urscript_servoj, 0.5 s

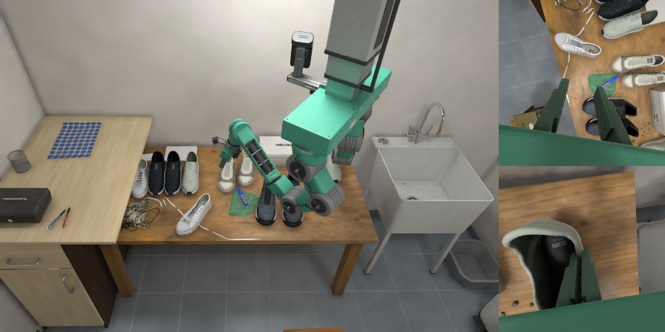R joints 65 -18 28 67 155 73 -36, 175 -646 826, 5 -28 -96, -74 -66 16, 3. L joints -5 -42 78 94 119 142 -43, 411 222 1232, 34 6 -94, 17 -99 0, 40. Torso joints 496. Base. Camera -375 1180 2363, 41 -61 -68, -81 -58 3
servoj([1.1258, -0.3072, 0.4964, 1.1744, 2.6992, 1.2765, -0.6301]) # right
rq_move(247) # right
servoj([-0.0859, -0.7399, 1.3590, 1.6388, 2.0837, 2.4749, -0.7562]) # left
rq_move(156) # left
set_torso([0.496])
set_base([0.000, 0.000, 0.0000])

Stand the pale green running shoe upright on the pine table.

servoj([1.1284, -0.2988, 0.4932, 1.1654, 2.7036, 1.2806, -0.6308]) # right
rq_move(255) # right
